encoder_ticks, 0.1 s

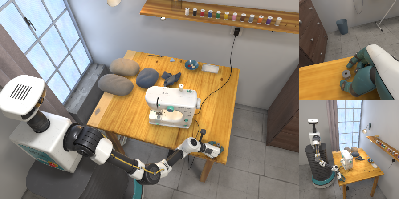R joints -4 45 60 -18 -40 155, 371 -733 13, 67 -29 -68, -40 -92 0, 18, tips 15 23 124, 15 70 126, 6 43 74, -10 40 66, -21 39 59. Torso joints 333. Camera -224 -616 1286, 52 25 -82, 32 -94 -9
2005,2563,2729,1846,1592,3807,18,15,23,124,15,70,126,6,43,74,-10,40,66,-21,39,59,333

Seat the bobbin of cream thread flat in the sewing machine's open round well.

2006,2564,2732,1848,1589,3805,14,15,27,124,15,64,125,6,43,74,-10,40,66,-21,39,59,333
